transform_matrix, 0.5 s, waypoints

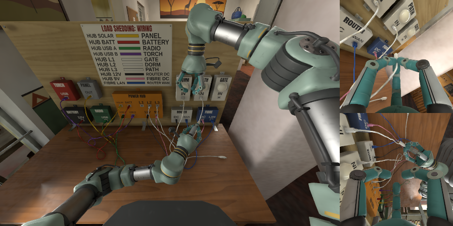R 572 -92 387, 0 0 -100, -86 50 0, 26, tips 0 -21 133, 18 10 132, -18 11 133. L 524 -130 223, 84 -53 11, -18 -9 98, 1, tips 0 10 144, 7 -4 143, -7 -4 144. Base. Head 0 36. Camera 114 0 607, 81 0 -59, 0 -100 0
right matrix: -0.503 -0.864 0.000 0.572 -0.864 0.503 0.002 -0.092 -0.001 0.001 -1.000 0.387; gripper: 0.026; thumb: 0.000 -0.021 0.133; index: 0.018 0.010 0.132; middle: -0.018 0.011 0.133
left matrix: 0.514 -0.180 0.838 0.524 0.841 -0.087 -0.534 -0.130 0.170 0.980 0.107 0.223; gripper: 0.001; thumb: 0.000 0.010 0.144; index: 0.007 -0.004 0.143; middle: -0.007 -0.004 0.144
base: 0.000 0.000 0.000
head: 0.001 0.628

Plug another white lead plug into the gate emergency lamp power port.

right matrix: -0.503 -0.864 -0.001 0.572 -0.864 0.503 0.003 -0.094 -0.002 0.002 -1.000 0.387; middle: -0.018 0.010 0.132
left matrix: 0.514 -0.180 0.838 0.524 0.840 -0.089 -0.535 -0.131 0.171 0.980 0.106 0.222; gripper: 0.000; thumb: 0.000 0.000 0.138; index: -0.007 0.004 0.135; middle: 0.007 0.004 0.135
base: 0.001 -0.078 0.003
